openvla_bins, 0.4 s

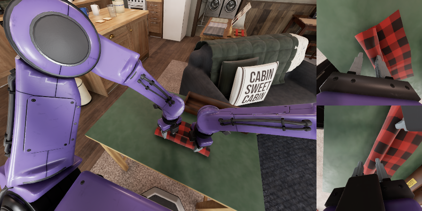R 170 180 549, 0 66 75, -16 -74 65, 38. L 49 136 587, 0 66 75, 87 -37 32, 38. Base. Camera 591, 0 -66 -75

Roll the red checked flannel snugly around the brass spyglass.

143 107 152 128 128 128 103 143 107 152 128 128 128 102 128 128 128
